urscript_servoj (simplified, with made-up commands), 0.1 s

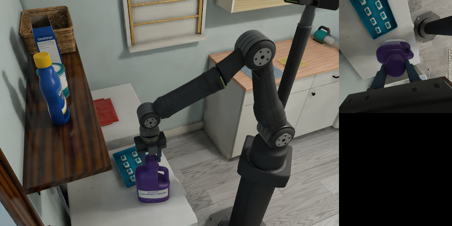R joints 53 29 86 0 65 87, 335 -421 982, 0 0 -100, -63 77 0, 48. Camera 953 -85 1779, -72 -30 -63, -39 92 0
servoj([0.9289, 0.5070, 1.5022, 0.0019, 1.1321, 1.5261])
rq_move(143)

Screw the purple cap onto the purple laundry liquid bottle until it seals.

servoj([0.9298, 0.5344, 1.5155, -0.0013, 1.0970, 1.9230])
rq_move(165)
